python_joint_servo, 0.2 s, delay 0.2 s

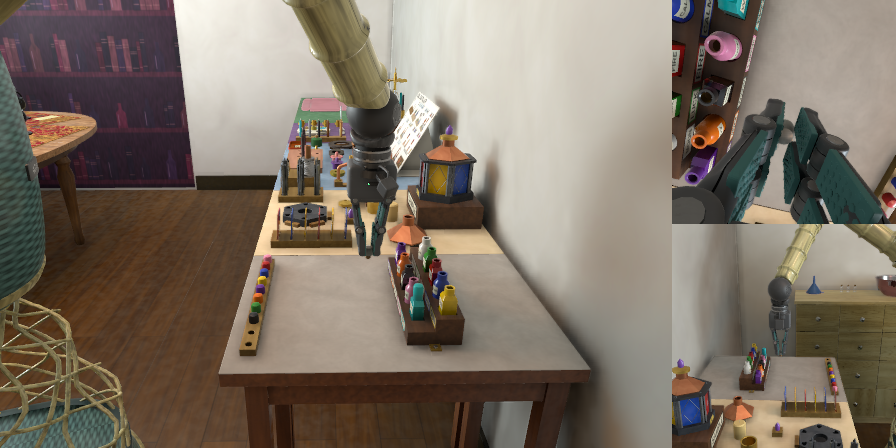R joints 131 21 26 104 -50 -46 -30, 740 -172 121, -1 -1 -100, -96 30 1, 12. Torso joints 460. Camera 431 -911 494, 29 87 -39, 95 -32 0
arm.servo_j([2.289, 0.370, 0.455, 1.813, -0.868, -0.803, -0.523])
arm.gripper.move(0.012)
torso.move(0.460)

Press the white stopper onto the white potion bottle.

arm.servo_j([2.162, 0.304, 0.542, 1.507, -0.792, -0.942, -0.642])
arm.gripper.move(0.000)
